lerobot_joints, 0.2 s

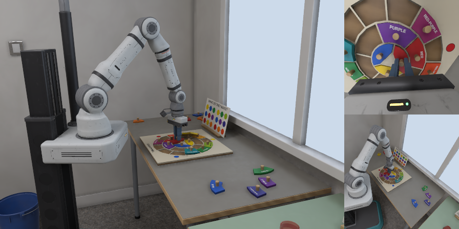R joints -37 39 121 0 20 -5, 414 263 40, -1 -1 -100, -67 75 0, 13. Torso joints 483. Base. Camera 482 -1238 575, -6 96 -26, 100 6 -2
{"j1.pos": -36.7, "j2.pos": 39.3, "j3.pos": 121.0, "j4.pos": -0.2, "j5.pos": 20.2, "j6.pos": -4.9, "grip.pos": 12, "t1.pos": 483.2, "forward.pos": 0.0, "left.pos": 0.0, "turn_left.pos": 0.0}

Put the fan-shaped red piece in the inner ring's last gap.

{"j1.pos": -36.7, "j2.pos": 39.6, "j3.pos": 120.9, "j4.pos": -0.2, "j5.pos": 19.9, "j6.pos": -5.0, "grip.pos": 0, "t1.pos": 483.2, "forward.pos": 0.0, "left.pos": 0.0, "turn_left.pos": 0.0}
